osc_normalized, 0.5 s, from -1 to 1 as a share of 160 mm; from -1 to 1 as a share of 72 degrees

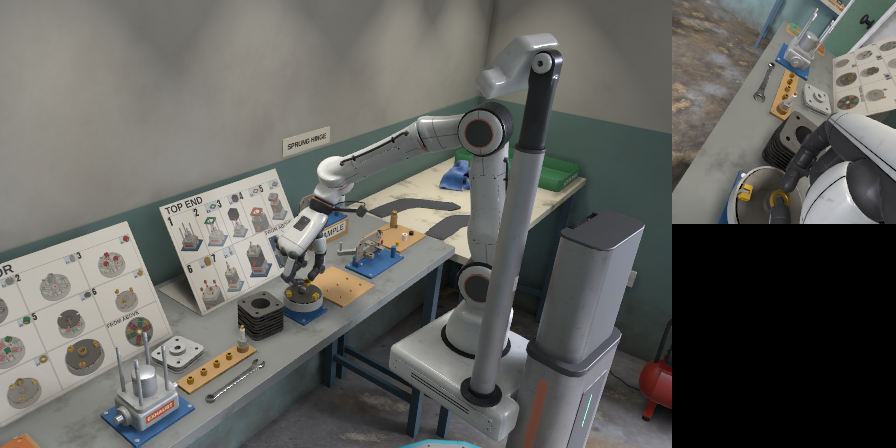R 447 233 88, -1 -8 -100, 3 100 -8, 6, tips 25 47 155, 26 84 156, 9 64 89, -14 61 80, -31 59 72. Base. Camera -522 1084 875, 64 -63 -43, -68 -73 5

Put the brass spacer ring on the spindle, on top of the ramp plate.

[0.009, 0.021, -0.018, 0.004, 0.005, -0.003, 1.00, 0.000, 0.000, 0.000, 0.000, 0.000, 0.000, 0.000, 0.000, 0.000, 0.000, 0.000, 0.000, 0.000, 0.000, 0.000, 0.000, 0.000, 0.000]
